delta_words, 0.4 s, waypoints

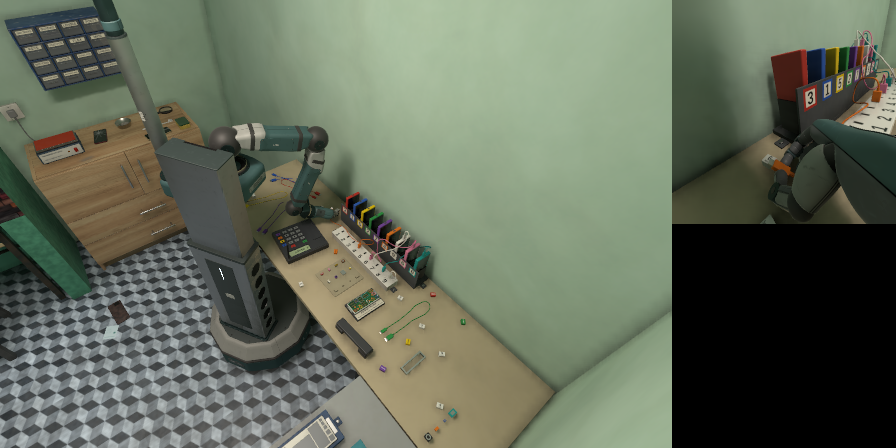R -2 1237 1251, 32 66 68, 91 0 -42, 1, tips 18 34 106, 19 54 107, 6 45 63. Base. Camera 1249, 1 73 69, 100 -1 0

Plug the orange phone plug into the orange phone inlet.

R right 0 tipaway 0 close 1t500513493i504484489m500500500 B500500500
